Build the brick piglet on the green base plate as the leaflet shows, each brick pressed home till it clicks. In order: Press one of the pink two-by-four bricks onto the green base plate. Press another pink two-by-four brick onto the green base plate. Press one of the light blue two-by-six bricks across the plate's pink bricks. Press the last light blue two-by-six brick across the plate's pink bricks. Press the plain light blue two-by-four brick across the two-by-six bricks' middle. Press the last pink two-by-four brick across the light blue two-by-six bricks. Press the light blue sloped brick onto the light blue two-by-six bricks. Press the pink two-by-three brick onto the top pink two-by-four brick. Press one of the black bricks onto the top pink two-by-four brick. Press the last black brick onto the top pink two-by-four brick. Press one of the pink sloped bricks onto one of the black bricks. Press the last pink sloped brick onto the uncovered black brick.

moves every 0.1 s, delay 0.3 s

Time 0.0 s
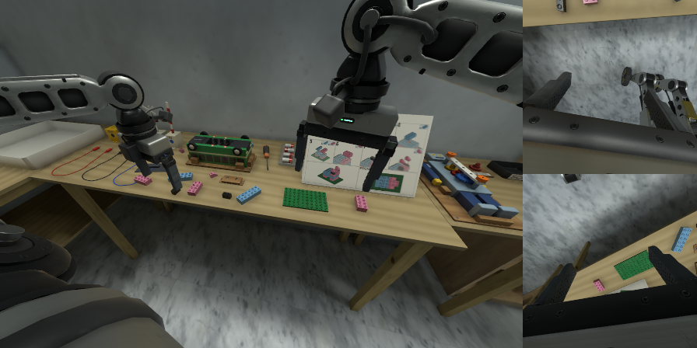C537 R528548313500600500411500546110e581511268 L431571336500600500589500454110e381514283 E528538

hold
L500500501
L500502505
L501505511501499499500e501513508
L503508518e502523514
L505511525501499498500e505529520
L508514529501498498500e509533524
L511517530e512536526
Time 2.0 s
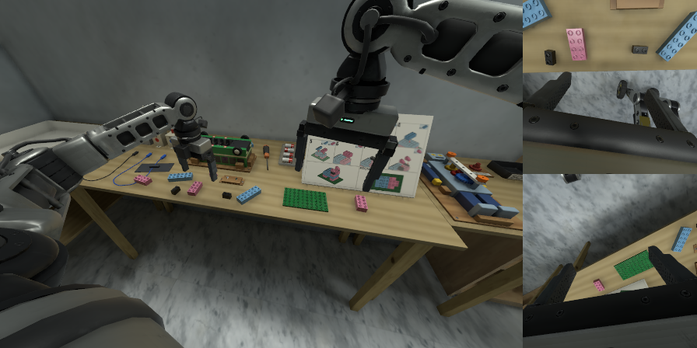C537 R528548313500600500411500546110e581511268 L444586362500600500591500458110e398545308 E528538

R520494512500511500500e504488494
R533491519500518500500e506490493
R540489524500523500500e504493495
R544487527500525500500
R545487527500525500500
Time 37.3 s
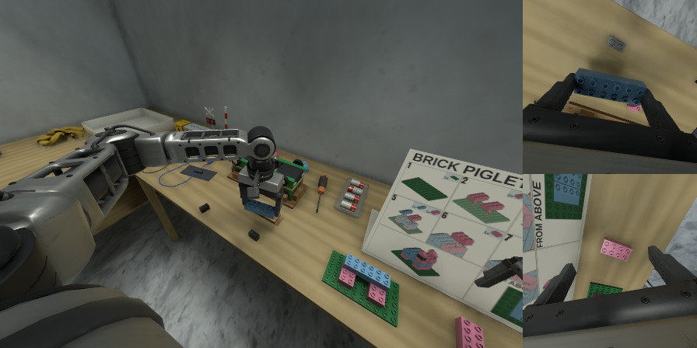C537 R606594270499600501487500401110e622526202 L497598335500600500408500540095e424543324 E528538

L543499465499504499500
L543499465500504500500
L544499465500504500500e550501496
L544498465500504499500e549499493
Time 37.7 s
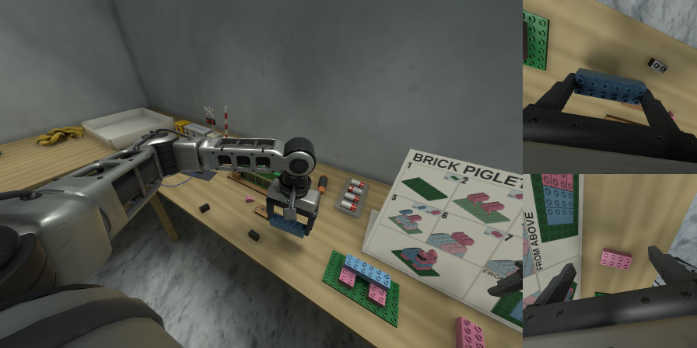C537 R608597268500600500479500402110e622527198 L519597318500600500411500546095e447546328 E528538

L543499465500503499500
L543500465500503500500
L543502465500504500500
L537506470500504499500
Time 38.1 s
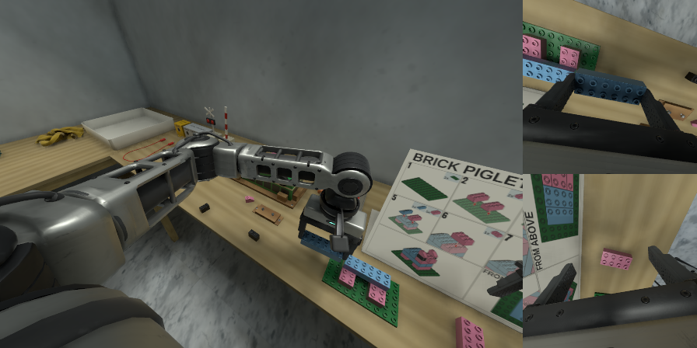C537 R608597268500600500480500402110e622527198 L535597305500600500413500550095e463546326 E528538

L526512479
L514512489500501499500
L506507496
hold
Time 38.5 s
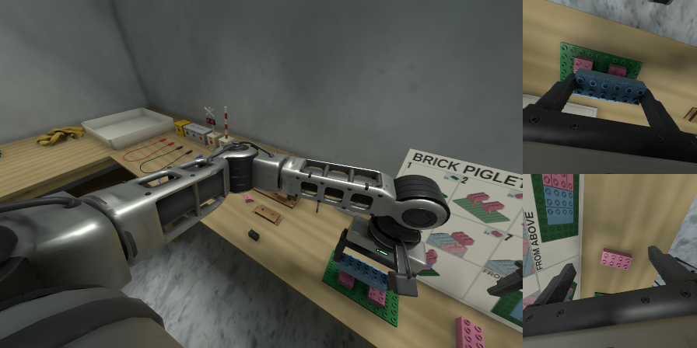C537 R608597268500600500480500402110e622527199 L553599291500600500416500554095e486548318 E528538

hold
L499500500
L500502500
L500506501500500501500
L501510501
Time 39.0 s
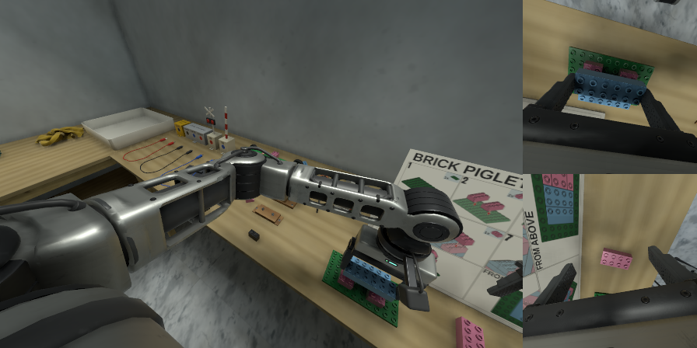C537 R608597268500600500480500402110e622527198 L554601290501600500416500555095e487549316 E528538

L501513501
L500512500
L500510500
L500506501
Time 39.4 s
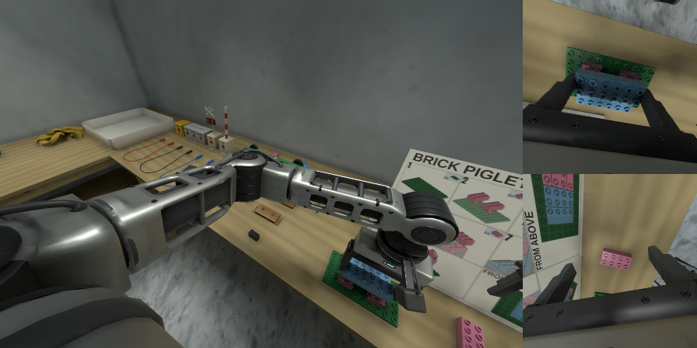C537 R608597268500600500480500402110e622527198 L555604290500600500416500555095e487550316 E528538

hold
L500502501
hold
hold
L500502502
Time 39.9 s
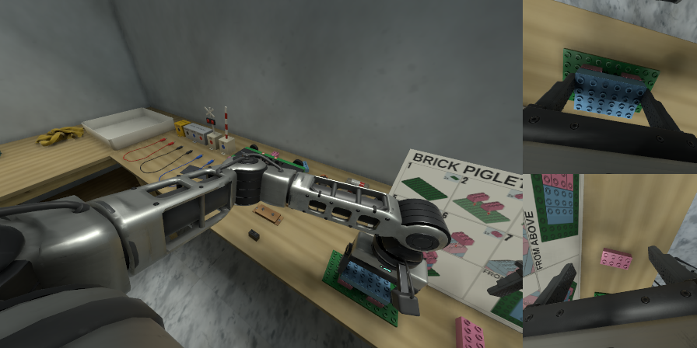C537 R608597268500600501480500402110e622527198 L555607290500600500416500555095e487552315 E528538

L500501502
L500501502
L500502502
L500504501
L500508500
L500512500
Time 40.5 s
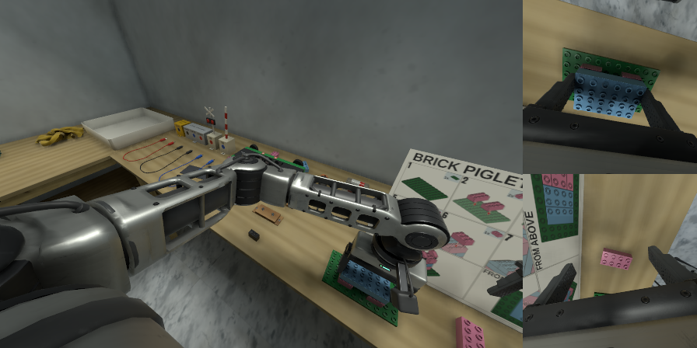C537 R608597268500600500480500402110e622527198 L555607291500600500416500555095e487552315 E528538

L500516500
L500515500
L500513500
L500507500
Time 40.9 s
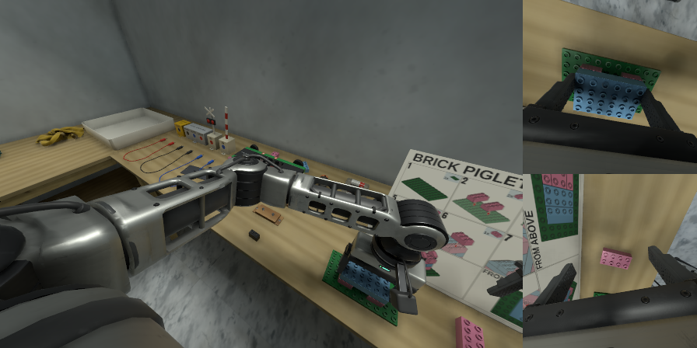C537 R609597268500600501480501402110e622527199 L555609291500600500416500555095e488552315 E528538

L500502500
L500501500
hold
hold
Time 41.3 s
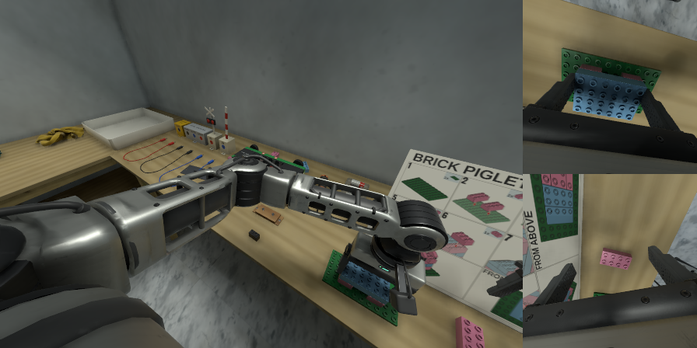C537 R608597268500600500480500402110e622527198 L555608291500600501416500555095e487552315 E528538

hold
R495491496 L500501500500501500515
R488481492
R480471486 L500500499499500500500
R475464482 L500498499
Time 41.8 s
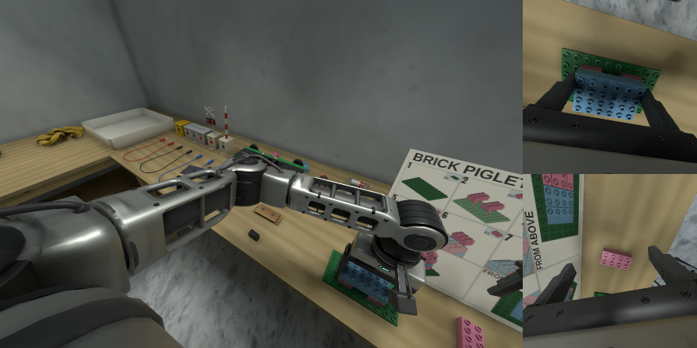C537 R608596268500600500480500402110e622527198 L555608291500600501416500555095e487552315 E528538

R473460480 L500489500
R473463481 L498479501
R477476483 L487471503500503500500
R482490487 L475469505500505500500
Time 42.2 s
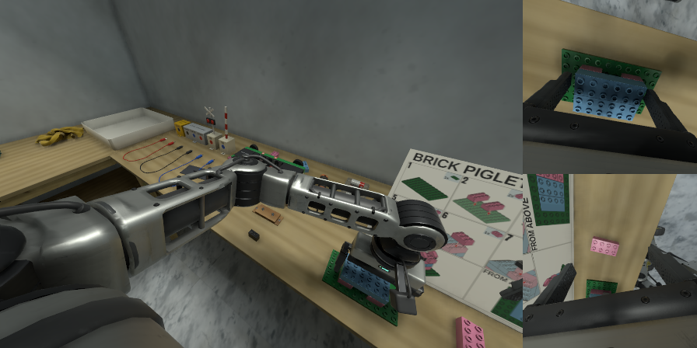C537 R599583262500600501480501402110e621525192 L555608291500600500417500555110e487552315 E528538

R490497493e499496497 L462477508500507500500e468487520
L454487509500508500500
L450494510500508501500
R499501500 L449497510500508501500
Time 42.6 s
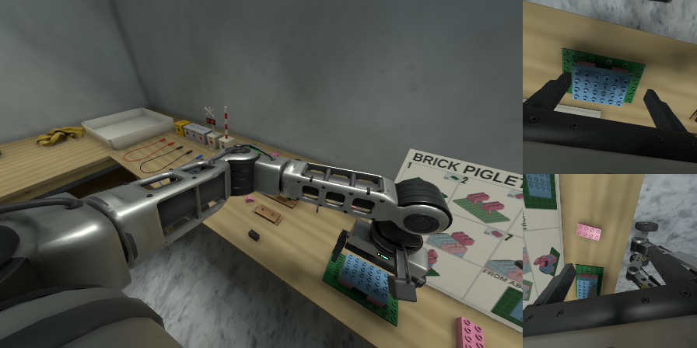C537 R591574255500600501480501402110e620524189 L548596292500600500419500559110e479546322 E528538

L449497510500507501500
L449497510500507500500
L450500510500508500500
L452504509500508501500
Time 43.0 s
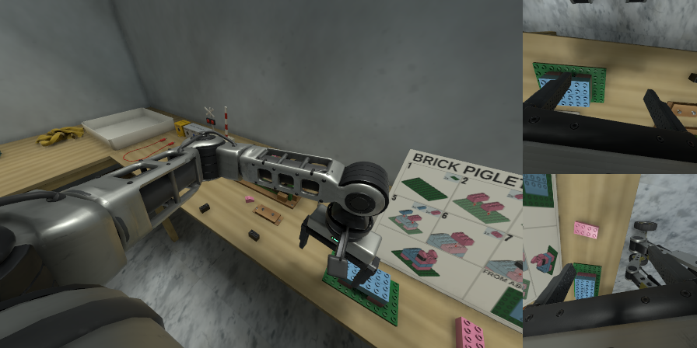C537 R590574255500600501480501402110e620523189 L526593296500600500427500568110e458545328 E528538

L464509507500506501500
L477512504499504501500
L489509502
L497503501500501500500
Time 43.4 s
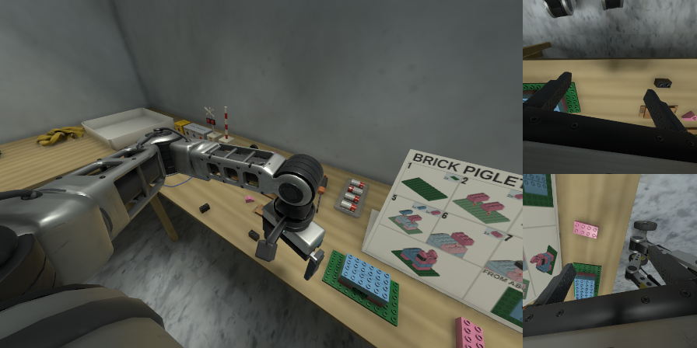C537 R590574255500600501480500402110e620523189 L506594300500600501435500576110e438545327 E528538

hold
L500500500
hold
B499500505
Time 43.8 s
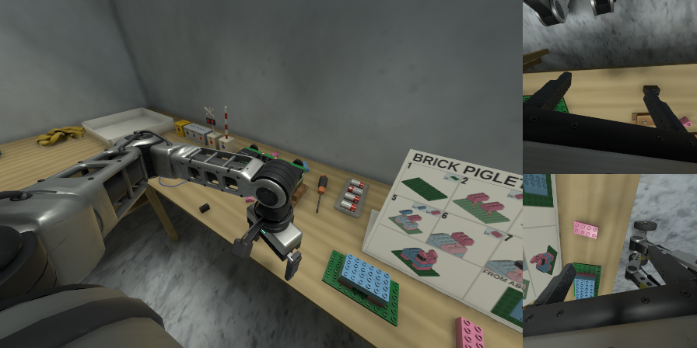C537 R590574255500600500480500402110e620523189 L501597301500600500437500578110e434546327 E528538

B499500515
R500500500 B500500526
R500500501 B501500536
B500500546
